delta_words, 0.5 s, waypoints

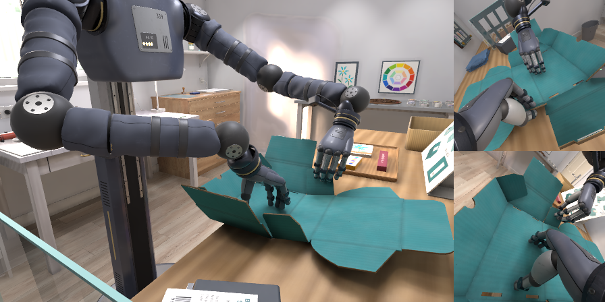R 73 330 595, 1 100 0, 73 -1 68, 91, tips 15 -6 124, 21 97 125, 4 102 124, -13 99 122, -28 99 105. L 245 283 699, -16 98 10, 53 0 85, 5, tips 14 -34 125, 21 -52 126, 4 -55 126, -13 -56 122, -28 -53 110. Base. Camera 1195, 0 29 96, 100 2 0

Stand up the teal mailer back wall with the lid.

R left 4 down 13 near 1 tipleft 1 close 15t500510501i500497501m500496501r500500500l500500500 L right 1 down 1 near 1 tipaway 0 close 5t506459479i499519489m501517491r501507497l500501500 B500500500
